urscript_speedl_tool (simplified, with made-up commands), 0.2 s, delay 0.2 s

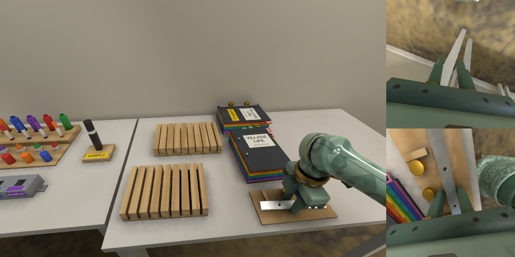R 280 465 255, 1 100 0, 3 0 -100, 28. L -190 675 84, 18 96 24, -97 21 -13, 28. Base. Head -12 37. Camera 1337, 0 60 80, 100 0 0

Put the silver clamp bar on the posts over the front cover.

right: speedl(in_tool([0.001, -0.001, -0.003, 0.00, 0.00, 0.00]), a=5)
right: rq_move(254)
left: speedl(in_tool([0.000, 0.000, 0.000, 0.00, 0.00, 0.00]), a=5)
left: rq_move(189)
set_base([0.000, 0.000, 0.00])
set_head([0.00, 0.00])
